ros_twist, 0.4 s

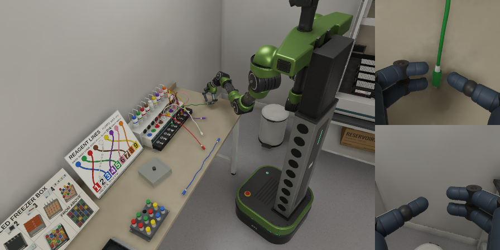R 329 -639 930, 53 -84 -7, -84 -54 8, 22, tips 0 -20 130, 12 19 131, -12 19 131. L 636 18 829, 2 36 -93, 100 -7 -1, 22, tips 0 21 129, 12 -19 130, -12 -19 131. Base. Camera -507 1256 2121, 56 -49 -67, -71 -70 -7

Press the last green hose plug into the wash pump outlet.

right_twist: {linear: {x: 0.000, y: 0.000, z: 0.000}, angular: {x: 0.00, y: 0.00, z: 0.00}}
right_gripper: {position: 0.022}
right_thumb: {thumb_x: 0.000, thumb_y: 0.000, thumb_z: 0.000}
right_index: {index_x: 0.000, index_y: 0.000, index_z: 0.000}
right_middle: {middle_x: 0.000, middle_y: 0.000, middle_z: 0.000}
left_twist: {linear: {x: 0.002, y: 0.001, z: -0.034}, angular: {x: -0.01, y: -0.01, z: 0.00}}
left_gripper: {position: 0.022}
left_thumb: {thumb_x: 0.000, thumb_y: 0.000, thumb_z: 0.000}
left_index: {index_x: 0.000, index_y: 0.000, index_z: 0.000}
left_middle: {middle_x: 0.000, middle_y: 0.000, middle_z: 0.000}
cmd_vel: {linear: {x: 0.000, y: 0.000}, angular: {z: 0.000}}
